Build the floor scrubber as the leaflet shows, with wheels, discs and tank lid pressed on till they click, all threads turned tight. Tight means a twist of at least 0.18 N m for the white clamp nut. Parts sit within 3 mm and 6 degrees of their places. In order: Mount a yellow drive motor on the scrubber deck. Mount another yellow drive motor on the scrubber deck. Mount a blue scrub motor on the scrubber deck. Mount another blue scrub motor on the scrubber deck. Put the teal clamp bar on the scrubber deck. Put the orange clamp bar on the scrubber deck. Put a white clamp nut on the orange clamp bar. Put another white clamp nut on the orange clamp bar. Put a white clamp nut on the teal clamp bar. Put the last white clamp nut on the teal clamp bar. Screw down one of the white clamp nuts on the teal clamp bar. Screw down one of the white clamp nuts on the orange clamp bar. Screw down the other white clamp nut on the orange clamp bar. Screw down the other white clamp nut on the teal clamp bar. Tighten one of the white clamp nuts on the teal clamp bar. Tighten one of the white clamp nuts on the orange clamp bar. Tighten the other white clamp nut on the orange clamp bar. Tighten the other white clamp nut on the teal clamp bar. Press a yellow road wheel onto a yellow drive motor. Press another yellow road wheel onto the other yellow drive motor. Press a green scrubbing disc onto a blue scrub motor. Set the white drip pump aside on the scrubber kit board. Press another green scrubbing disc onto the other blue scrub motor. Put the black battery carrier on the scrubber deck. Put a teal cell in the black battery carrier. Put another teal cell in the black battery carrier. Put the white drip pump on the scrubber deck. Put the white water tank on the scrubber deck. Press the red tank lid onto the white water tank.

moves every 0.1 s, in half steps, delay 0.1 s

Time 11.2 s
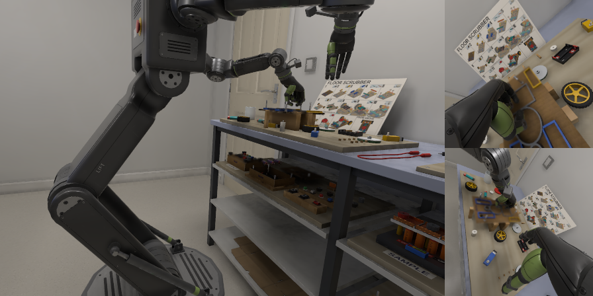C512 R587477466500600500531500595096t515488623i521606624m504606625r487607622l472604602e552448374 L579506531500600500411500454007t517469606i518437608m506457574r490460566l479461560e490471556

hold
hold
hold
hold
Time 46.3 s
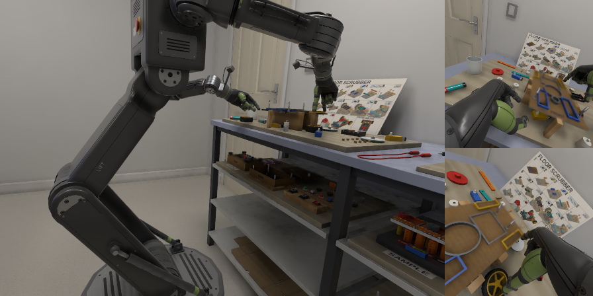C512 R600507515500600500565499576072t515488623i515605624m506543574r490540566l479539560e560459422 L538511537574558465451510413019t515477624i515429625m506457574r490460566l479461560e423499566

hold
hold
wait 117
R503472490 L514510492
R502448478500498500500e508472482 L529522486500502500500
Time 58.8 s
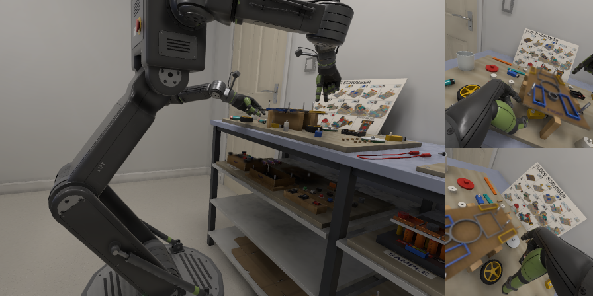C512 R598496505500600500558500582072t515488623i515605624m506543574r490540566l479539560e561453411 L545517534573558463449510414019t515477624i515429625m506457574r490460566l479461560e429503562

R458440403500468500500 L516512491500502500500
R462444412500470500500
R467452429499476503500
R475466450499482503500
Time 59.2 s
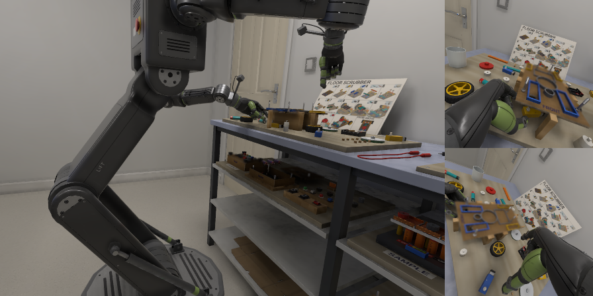C512 R590483485501600500538499593072t515488623i515605624m506543574r490540566l479539560e559450391 L549520532572558462448510415019t515477624i515429625m506457574r490460566l479461560e432505560

R487482473
hold
hold
hold
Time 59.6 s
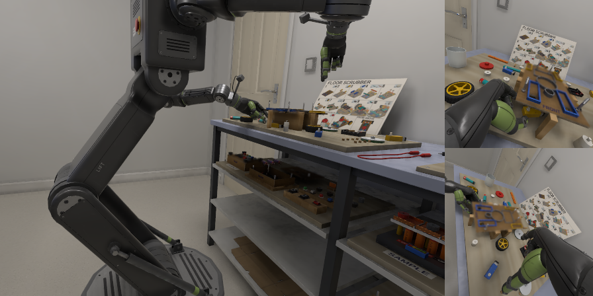C512 R587479478500600500530500595072t515488623i515605624m506543574r490540566l479538560e557449385 L549520532572558462448510415019t515477624i515429625m506457574r490460566l479461560e432505560

hold
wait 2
R496498502 L496498502
hold
hold
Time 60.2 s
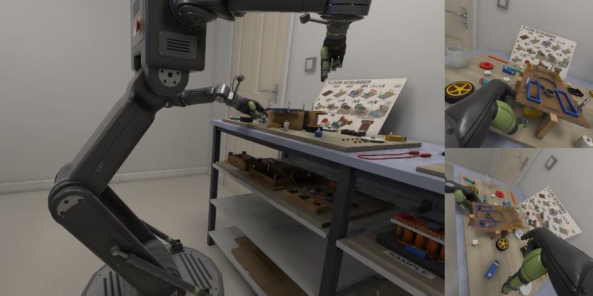C512 R587479478500600500530500595072t515488623i515605624m506543574r490540566l479538560e557449385 L549520532572558462448510415019t515477624i515429625m506457574r490460566l479461560e432505560

hold
hold
hold
hold
hold
R497496499
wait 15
L499500498
L503502497
L507504495
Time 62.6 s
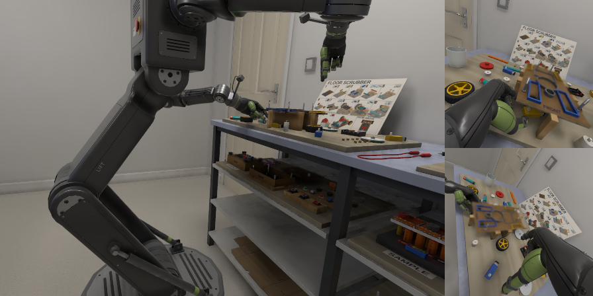C512 R587479478500600500530500595072t515488623i515605624m506543574r490540566l479538560e557449385 L549520532572558462448510415019t515477624i515429625m506457574r490460566l479461560e432505560

L509504494
L507504495
L505504496
L507504495
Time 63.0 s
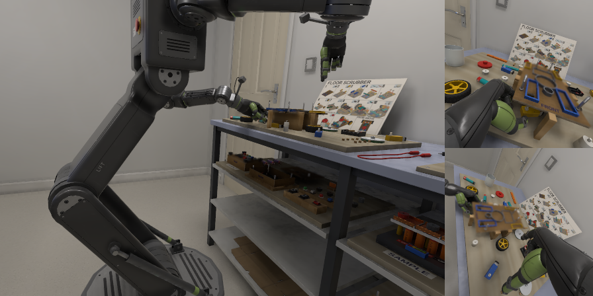C512 R587479478500600500530500595072t515488623i515605624m506543574r490540566l479538560e557449385 L551521531572558462448510415019t515477624i515429625m506457574r490460566l479461560e433506558

L507504495
L507506497
L507504497e510500498
L507504495e510500498
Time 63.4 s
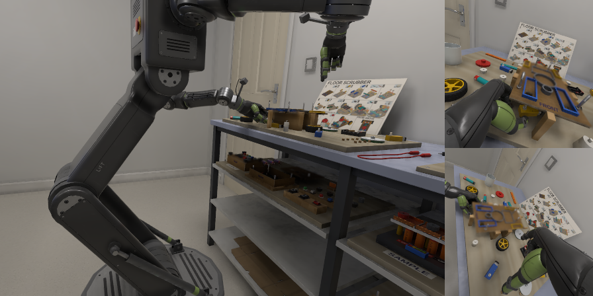C512 R587479478500600500530500595072t515488623i515605624m506543574r490540566l479538560e557449385 L553523530572558462448510415019t515477624i515429625m506457574r490460566l479461560e435507557

L505504496500498500500e509502496
L505506496
L505504496
hold
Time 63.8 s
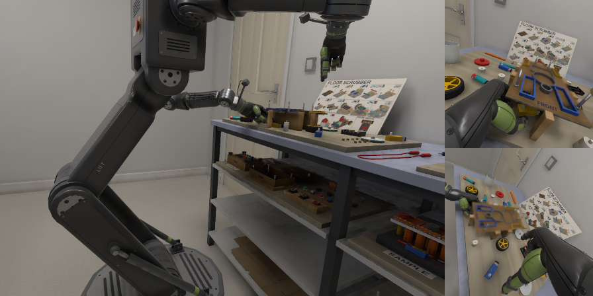C512 R587479478500600500530500595072t515488623i515605624m506543574r490540566l479539560e557449385 L555524529573558463448510415019t515477624i515429625m506457574r490460566l479461560e437507556

hold
L498498501
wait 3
Lt500497500i499503500
Lt500489500i500512500
Lt500489500
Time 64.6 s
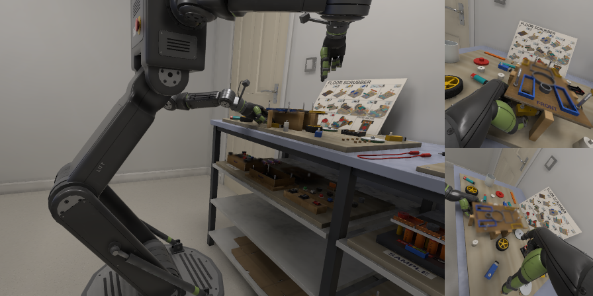C512 R587479478500600500530500595072t515488623i515605624m506543574r490540566l479538560e557449385 L555524529573558463448510415017t515476624i515430626m506457574r490460566l479461560e437508556

Lt500498500i500503499
Lt501492498i501508497m500500498r500500499l500500499
Lt502484495i503516494m500500497r500500497l501500497
Lt502479493i503519493m500500497
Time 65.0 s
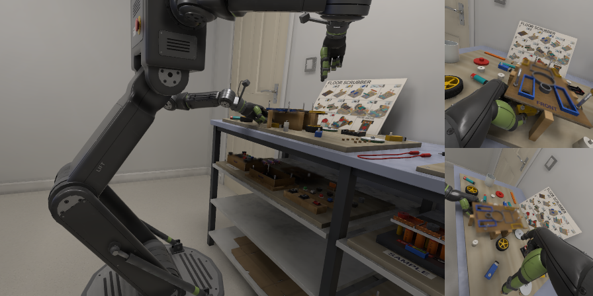C512 R587479478500600500530500595072t515488623i515605624m506543574r490540566l479538560e557449385 L555524529573558463448510415008t515470624i515437625m506456573r490460565l478461559e437508556

Lm500500497r500500497l501499497
Lt502479493i503519493m500500497r500500497l501499497
Lm500500497
Lm500500497r500500497l500500498
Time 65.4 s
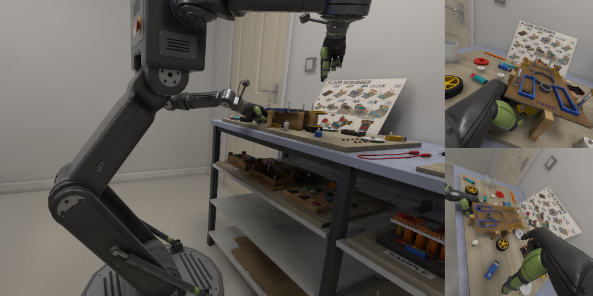C512 R587479478500600500530500595072t515488623i515605624m506543574r490540566l479538560e557449385 L555524529573558463448510415007t515469624i515438625m506456570r490460561l479460555e437508556

hold
Lm500500497r500499497l500500498
hold
Lm500500497r500499498l500499498
hold
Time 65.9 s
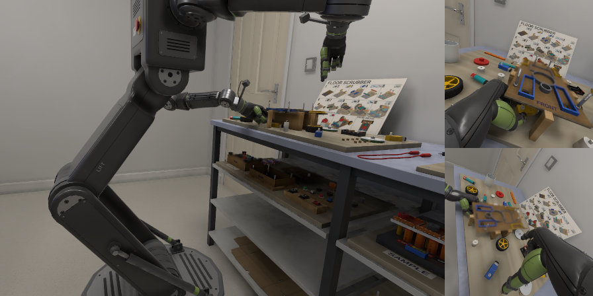C512 R587479478500600500530500595072t515488623i515605624m506543574r490540566l479538560e557449385 L555524529573558463448510415007t515469624i515438625m507456566r490459558l479460553e437508556

hold
Lm500499498r499499499l500499499
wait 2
Lr500498499
L494496502
L486492512
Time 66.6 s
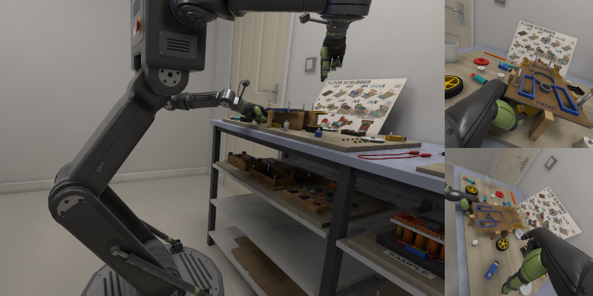C512 R587479478500600500530500595072t515488623i515605624m506543574r490540566l479538560e557449385 L555524529573558463448510415008t515469624i515438625m507455562r490458556l478458551e437508556

L473490524
L463490532
L460488535
L459484538
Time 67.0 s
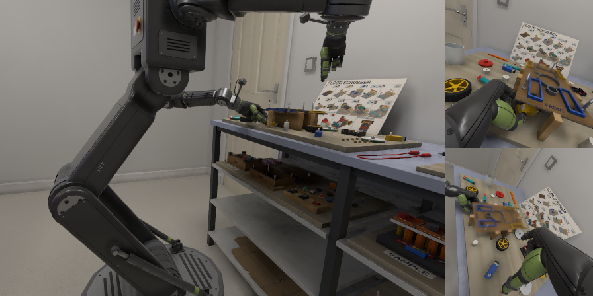C512 R587479478500600500530500595072t515488623i515605624m506543574r490540566l479538560e557449385 L551523533573558463448510415008t515469624i515438625m507455562r490457555l478458550e432505559

L459478538e460464535
L460474535e463460537
L467472531
L481482516
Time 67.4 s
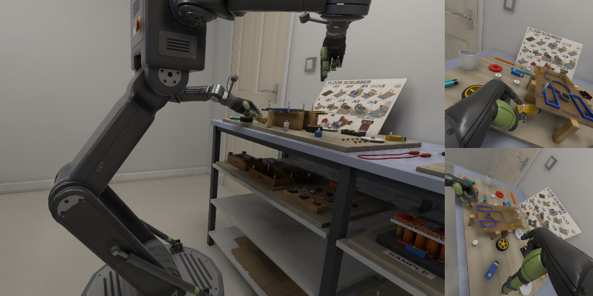C512 R586479478500600500530500595072t515488623i515605624m506543574r490540566l479539560e557448385 L542519542573558463448510415008t515469624i515438625m507455562r490457555l478458550e423498566

hold
hold
hold
hold
hold
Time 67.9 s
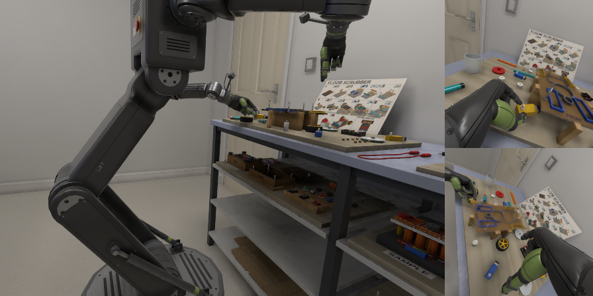C512 R586479478500600500530500595072t515488623i515605624m506543574r490540566l479539560e557449385 L540517544573558463448510415008t515469624i515438625m507455562r490457555l478458550e421496568

hold
hold
Lt503479493
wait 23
Lt504479492i503518494
hold
hold
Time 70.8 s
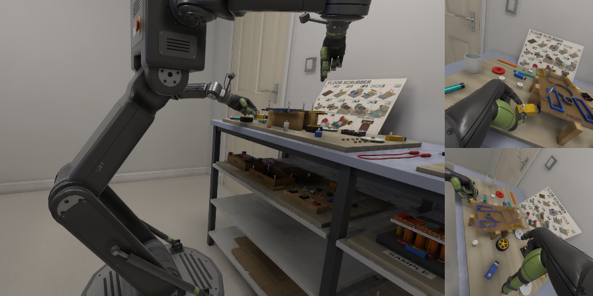C512 R586479478500600500530500595072t515488623i515605624m506543574r490540566l479538560e557449385 L540517544573558463448510415007t516469624i515437625m507455562r490457555l478458550e421496568

hold
Lt501481493i503520493
hold
hold
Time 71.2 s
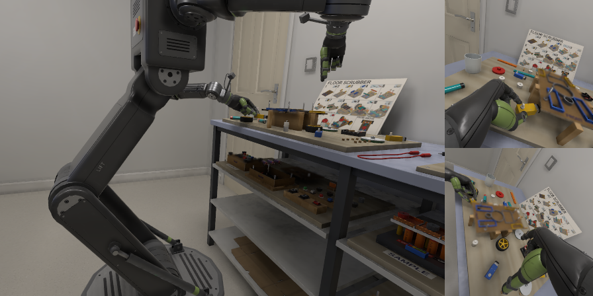C512 R586479478500600500530500595072t515488623i515605624m506543574r490540566l479538560e557449385 L540517544573558463448510415007t516468624i515436625m507455562r490457555l478458550e421496568

hold
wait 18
Lt500481493
hold
hold
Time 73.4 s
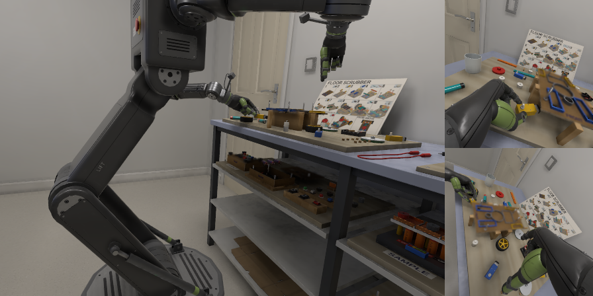C512 R586479478500600500530500595072t515488623i515605624m506543574r490540566l479538560e557449385 L540517544573558463448510415007t515468624i515436625m507455562r490457555l478458550e421496568

hold
hold
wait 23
Lt503481494i504521493
hold
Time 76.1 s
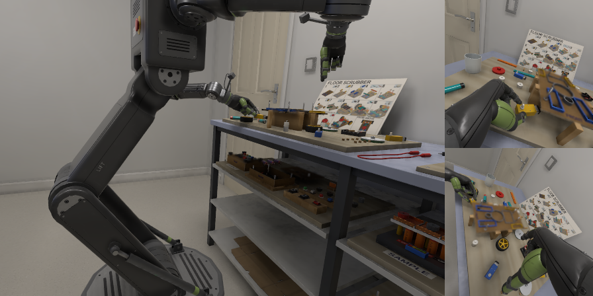C512 R586479478500600500530500595072t515488623i515605624m506543574r490540566l479538560e557449385 L540517544573558463448510415007t514468623i515436625m507455562r490457555l478458550e421496568

hold
hold
hold
hold
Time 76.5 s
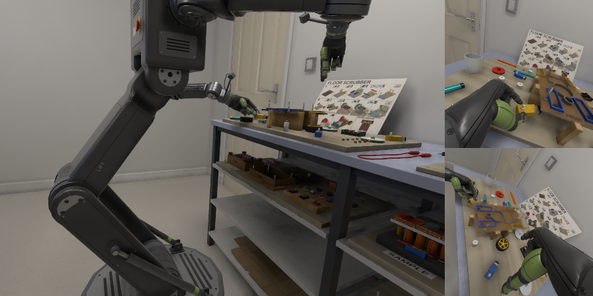C512 R586479478500600500530500595072t515488623i515605624m506543574r490540566l479538560e557449385 L540517544573558463448510415007t514469624i517437626m507455562r490457555l478458550e421496568

Lt504479493i502519493
hold
hold
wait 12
Lt504480493
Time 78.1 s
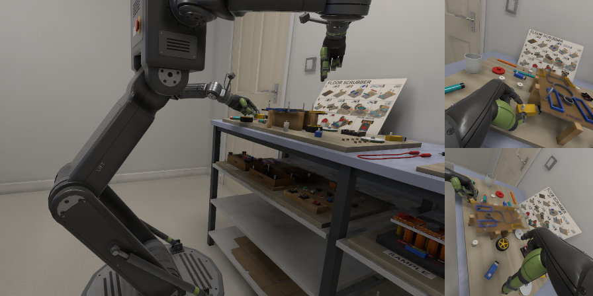C512 R586479478500600500530500595072t515488623i515605624m506543574r490540566l479538560e557449385 L540517544573558463448510415007t515469624i517437626m507455562r490457555l478458550e421496568

hold
hold
hold
hold
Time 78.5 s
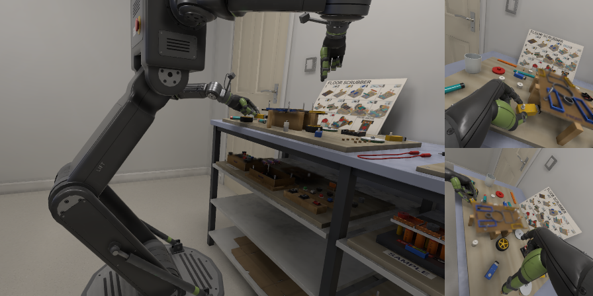C512 R586479478500600500530500595072t515488623i515605624m506543574r490540566l479538560e557449385 L540517544573558463448510415007t516469624i517437626m507455562r490457555l478458550e421496568

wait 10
Lt504479493
hold
hold
hold
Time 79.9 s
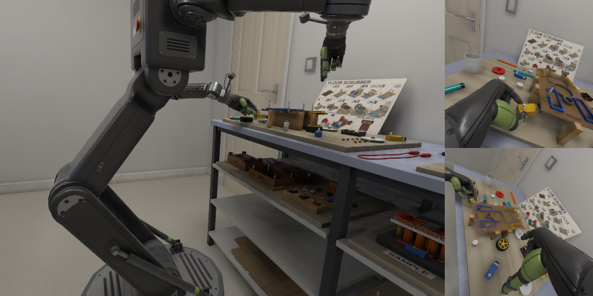C512 R586479478500600500530500595072t515488623i515605624m506543574r490540566l479538560e557449385 L540517544573558463448510415007t517469624i517437626m507455562r490457555l478458550e421496568

hold
hold
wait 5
L494480522500504500500
L489466548497510499500
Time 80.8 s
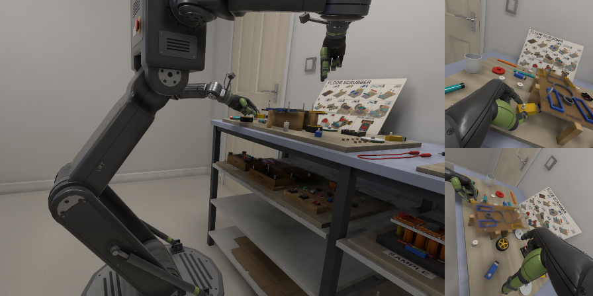C512 R586479478500600500530500595072t515488623i515605624m506543574r490540566l479538560e557449385 L540517544572558462448510415007t518469624i517437626m507455562r490457555l478458550e421496568

L482472578497516499500
L477488602498518501500
L474494612496520502500
L476496605496520500500
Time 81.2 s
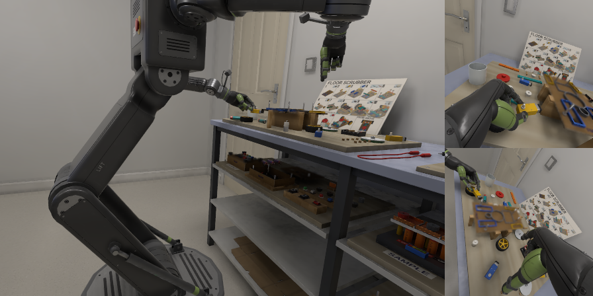C512 R586479478500600500530500595072t515488623i515605624m506543574r490540566l479539560e557449385 L536512562567558453438509422007t518469624i517437626m507455562r490457555l478458550e415481578

L480494584497514499500
L487496553499510498500t501480493
L491496536500508500500
L494496533498506501500
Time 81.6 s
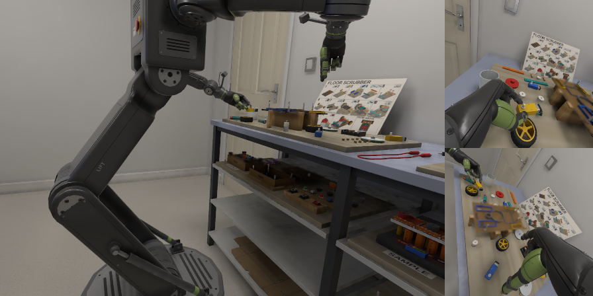C512 R586479479500600500530500595072t515488623i515605624m506543574r490540566l479538560e557449385 L533512578562556446430508429007t517469624i517437626m507455562r490457555l478458550e414463585

L492496533498504501500
L490498534500506500500
L489500541500508500500e520472507
L485500569498514501500e531480507
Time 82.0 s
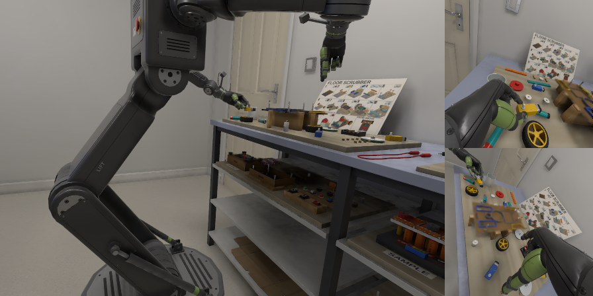C512 R586479479500600500530500595072t515488623i515605624m506543574r490540566l479539560e557448385 L531511586560556442428507431007t517469624i517437626m507455562r490457555l478458550e419453588

L477506593498518501500
L480520590498516501500
L484538567498512501500
L490548534498508501500
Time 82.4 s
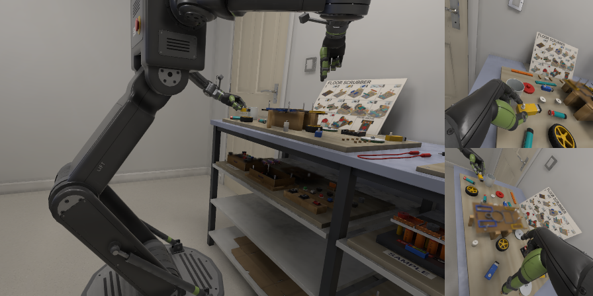C512 R586479479500600500530500595072t515488623i515605624m506543574r490540566l479538560e557448385 L528515604553555435420506440007t517469624i517437626m507455562r490457555l478458550e427451589

L496544510
L499524498
R498498496
hold
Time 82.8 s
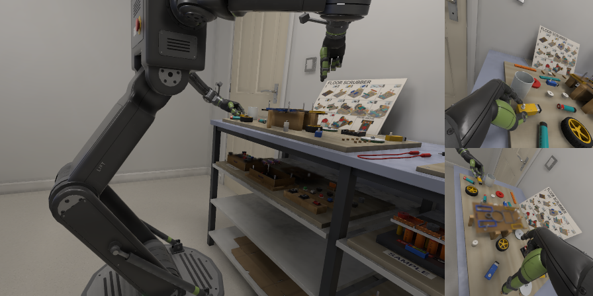C512 R586479479500600500530500595072t515488623i515605624m506543574r490540566l479538560e557448385 L527523607551554433419505442007t517469624i517437626m507455562r490457555l478458550e434457588

L499498498
hold
hold
hold
hold
